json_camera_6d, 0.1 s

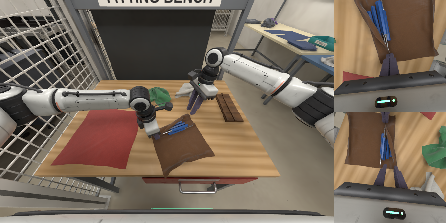R 121 -8 567, -20 70 69, -34 -71 62, 27. L -51 120 545, 13 62 77, 33 71 -62, 2. Base. Head 0 49. Camera 1368, 0 -66 -75
{"right": {"position": [0.121, -0.008, 0.567], "rotation": [-0.920, 0.110, -0.377, -0.340, -0.705, 0.622], "gripper": 0.027}, "left": {"position": [-0.051, 0.120, 0.545], "rotation": [0.934, -0.339, 0.116, 0.334, 0.708, -0.623], "gripper": 0.002}, "base": [0.000, 0.000, 0.000], "head": [-0.001, 0.850]}

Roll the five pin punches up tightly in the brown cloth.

{"right": {"position": [0.121, -0.008, 0.567], "rotation": [-0.920, 0.110, -0.377, -0.340, -0.705, 0.622], "gripper": 0.027}, "left": {"position": [-0.051, 0.118, 0.543], "rotation": [0.934, -0.339, 0.115, 0.334, 0.707, -0.624], "gripper": 0.000}, "base": [0.000, 0.000, 0.000], "head": [-0.001, 0.849]}
